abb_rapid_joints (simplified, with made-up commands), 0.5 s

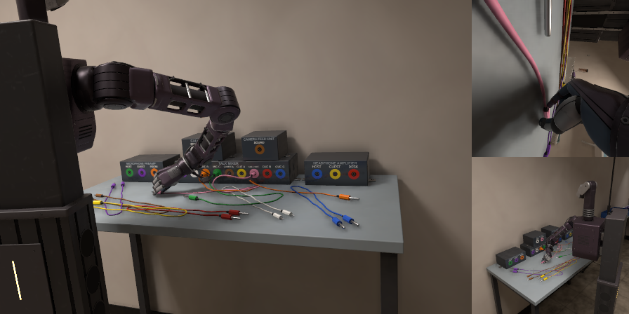R joints 72 52 -115 85 -21 51 -2, 426 -122 9, 41 66 -62, -85 52 0, 12, tips 12 22 104, 12 57 106, 5 36 62, -8 34 56, -18 33 50. Torso joints 644. Base. Camera -843 -547 363, 97 12 -19, 10 -99 -8
MoveAbsJ [72.2,51.6,-114.5,85.4,-20.7,51.2,-1.9], v10, fine, tool0;
g_MoveTo 12.3;
Set_thumb [11.9,21.7,104.3];
Set_index [12.2,57.0,105.6];
Set_middle [4.8,36.2,61.9];
Set_ring [-8.3,33.5,55.8];
Set_little [-18.2,33.1,50.5];
Set_torso [644.4];
Set_base [0.0,0.0,0.0];

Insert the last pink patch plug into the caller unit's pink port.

MoveAbsJ [72.2,51.5,-114.6,85.3,-20.8,51.1,-1.9], v10, fine, tool0;
g_MoveTo 0.0;
Set_thumb [12.3,29.7,104.4];
Set_index [13.3,46.7,105.2];
Set_middle [4.7,36.2,62.0];
Set_ring [-8.3,33.5,55.9];
Set_little [-18.1,33.2,50.5];
